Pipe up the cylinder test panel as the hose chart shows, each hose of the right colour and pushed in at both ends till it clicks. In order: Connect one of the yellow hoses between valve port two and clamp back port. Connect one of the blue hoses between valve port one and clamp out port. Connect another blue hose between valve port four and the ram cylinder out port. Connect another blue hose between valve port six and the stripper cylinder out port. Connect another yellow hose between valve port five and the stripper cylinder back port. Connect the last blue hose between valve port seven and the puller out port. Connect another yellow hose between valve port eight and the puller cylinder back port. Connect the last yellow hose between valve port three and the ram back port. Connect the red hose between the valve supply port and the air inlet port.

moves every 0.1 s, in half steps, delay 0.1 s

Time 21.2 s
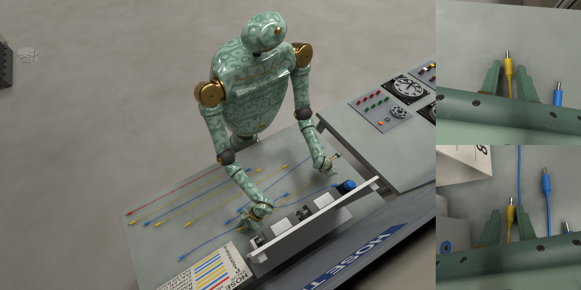C560 R513785284449579465444500583026e497725358 L649785363560579516526500403026e606732425

R496506500500500500474 L500498500500500500474
hold
R500506500500500498500
hold
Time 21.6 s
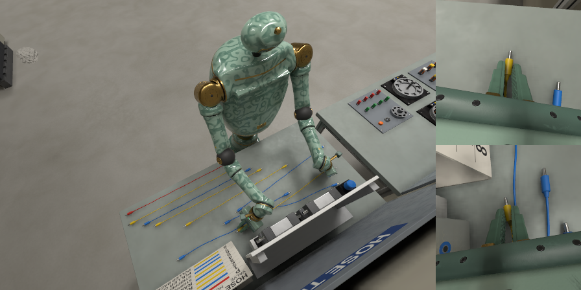C560 R512785284448578465444500583012e497725358 L649784363560579516526500403012e606732425

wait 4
L500502498
hold
hold
R495472512 L496458496e498502504
R489438526500498498500 L490418494498502500500e490504504
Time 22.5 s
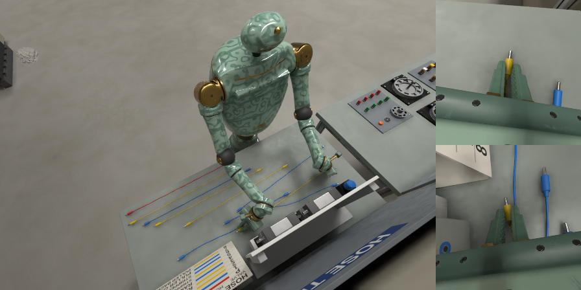C560 R512785284448578465444500583012e497725358 L649784363560578516526500403012e606732425

R489424530500494500500 L478420493500514500500e486508511
R499434530500488502500 L466448489502526500500e491510516
R513450525500480502500 L457470484502534500500
R519464521500472502500e477514519 L453478482500536500500
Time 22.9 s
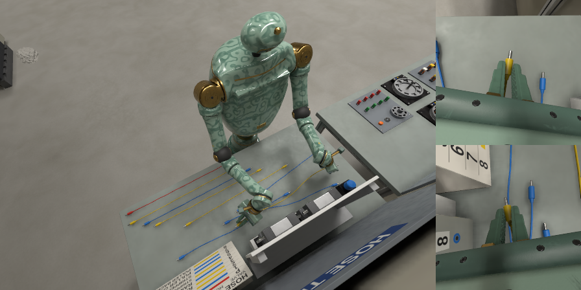C560 R511772289452579463440501580012e493731366 L645770361561579510516500401012e604733428

R521470519500468502500e471510515 L449480482500538500500
R523470521500468502500e475510515 L447480482500538500500
R525470521500468500500e479508513 L447482482500538500500
R527472519500468500500e478508511 L447482482500538500500
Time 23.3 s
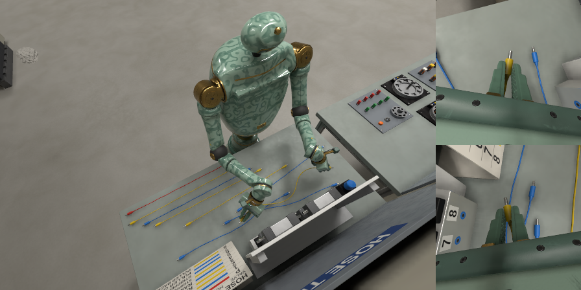C560 R516765294460579453424500565012e488734370 L634766357562578493488500401012e604735432

R527474521500470500500e480506509 L447482482500536500500
R525472521500470500500e480504507 L447482482500536502500
R527472521500468500500e480502505 L445480482500538502500
R527472521500468502500e482500503 L445480482500538500500
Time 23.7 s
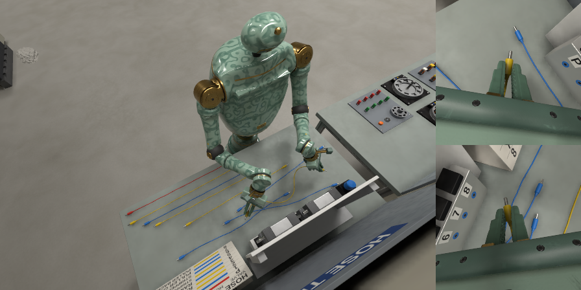C560 R522759298472579445411501546012e483735372 L623762353557579476462500408012e605736435

R527472521500470502500e482500501 L447482482500538500500
R527472521502470500500 L447482482500538502500
R527474521502468500500 L447482482500536500500
R527472521500468500500 L447482482500536500500
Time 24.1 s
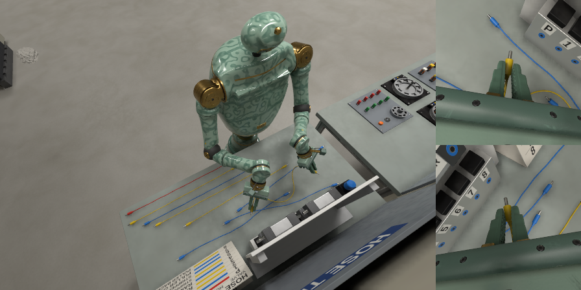C560 R527753302485579440403500524012e479736373 L611758349548579461437500422012e608736436

R525472523500470500500 L451488482500538500500
R527472523500470500500 L455494482498538502500
R527472523500468500500 L463502480498534504500e536486494
R527472523500468500500 L469510477496530508500
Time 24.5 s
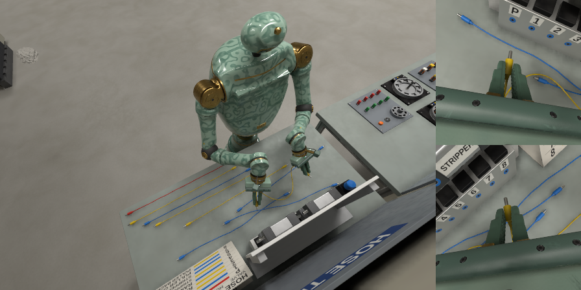C560 R533747307499579438400500501012e477735372 L601755345536578450418500442012e611734435

R527472523500470500500e487492487 L477524471491518518500
R527472523500470500500 L483538467485506531500
R527472523500468500500 L496550464481500535500
R527472523502468500500 L506558462481500535500
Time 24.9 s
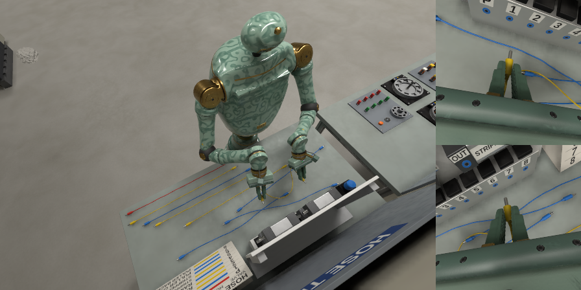C560 R539741312513579440402500478012e474734370 L595760339519578441412487454012e618732435

R527472525502470500500 L512564459481500535500
R525474523500472500500 L512560463483500533500
R515484515500482500500 L511538477489500521500
L506512494494500508500
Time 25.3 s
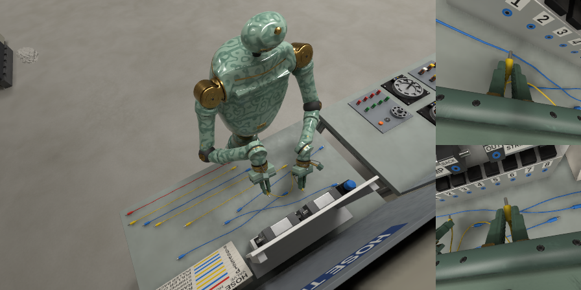C560 R545735317526579444410500457012e474733368 L597773330500573431418460458012e621731436

hold
hold
hold
hold
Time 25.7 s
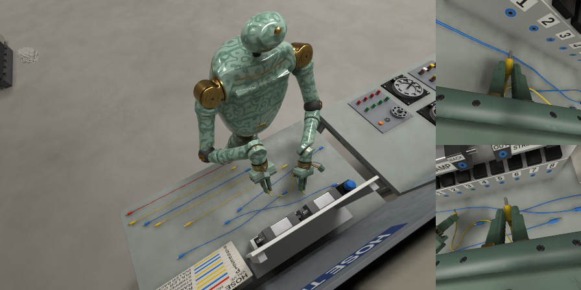C560 R545734317528579445411500454012e474733367 L598775329498571429420456459012e622731437

L500500500
hold
hold
hold
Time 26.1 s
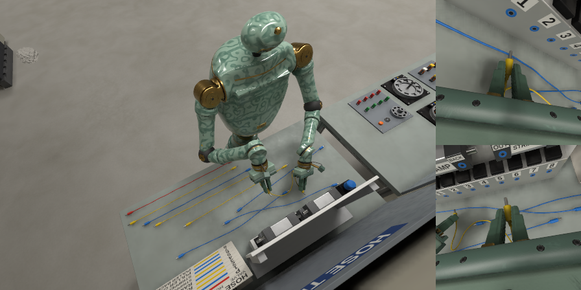C560 R545735317528579445411500454012e474733367 L598775329498571429420456459012e622731437

L498498496
L491494476
L484488455
L484484445
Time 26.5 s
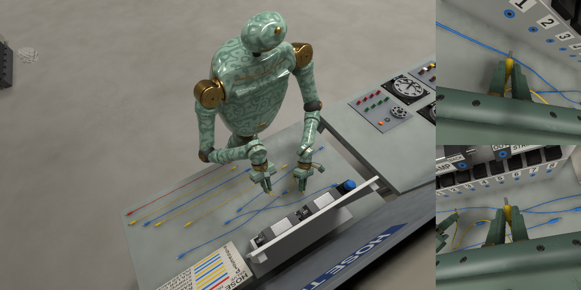C560 R545734318528579445411500454012e474733367 L597774327498571429420456459012e621730435

L488486448e486484451
L498492462e494484462
L507496474
L511498479
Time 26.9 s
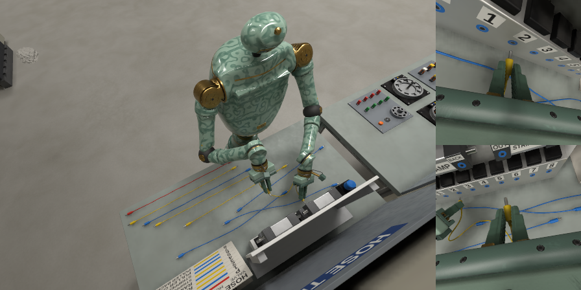C560 R545735317528579445411500454012e474733367 L595772317498571430420456459012e617727425

L511498481
L509498482
L509498482
L513500477
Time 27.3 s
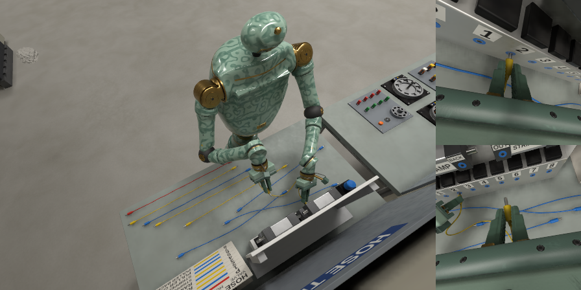C560 R545734318528579445411500454012e474733367 L597772313497571430420456459012e617725421

L513498475
L513498475
hold
L506498492
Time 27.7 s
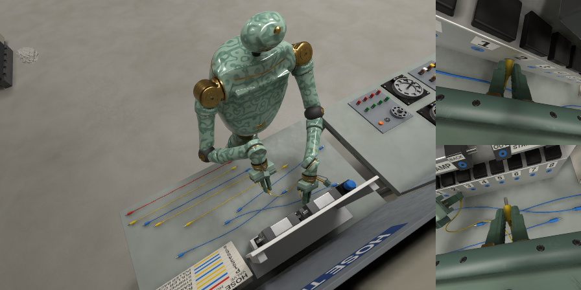C560 R545734318528579445411500454012e474733367 L598772311497572431420457459012e617724418

L502498498
L500498500496498498500
hold
hold
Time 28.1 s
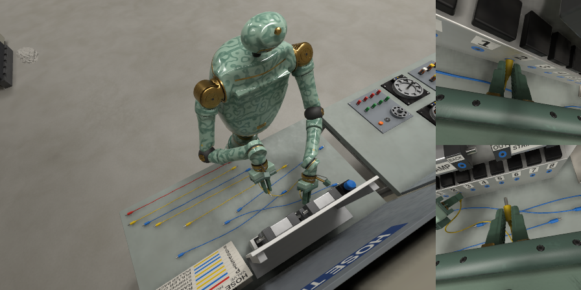C560 R545735317528579445411500454012e474733367 L598772311498571430420457459012e617724419

hold
L500498498498500500514
hold
hold
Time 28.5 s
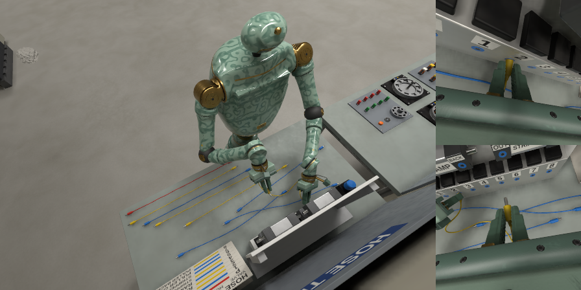C560 R545735317528579445411500454012e474733367 L598772311498571430420456459020e617724419

L500498502
L496496508
L482488537
L465478570
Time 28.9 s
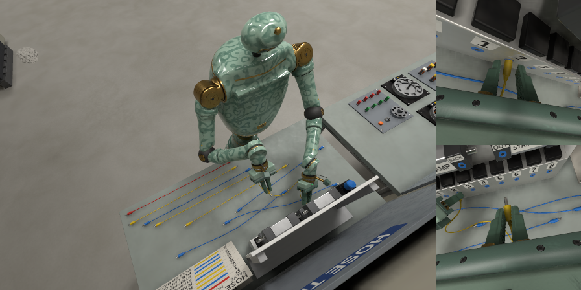C560 R545735317528579445411500454012e474733367 L598772311498570429420456459026e617725420

R500498502 L462470588e513530569
R504500500 L468464591e515524569
R522508493 L486456589e523516567
R539518484 L504448586e529508565
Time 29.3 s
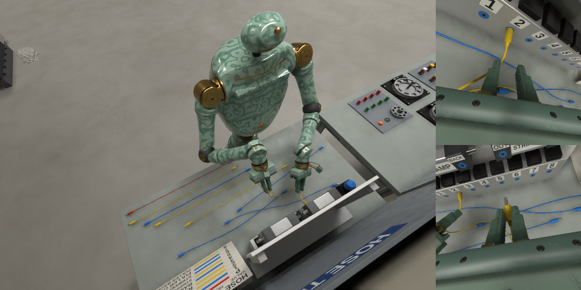C560 R545735317528579445411500454012e474733367 L591766328498570429420456459026e619731434

R549522482 L518444581502500500500e535500561
R551524480 L522442581e537492558
R551524482 L524440581e538488556
R545520482 L521444575e536486552
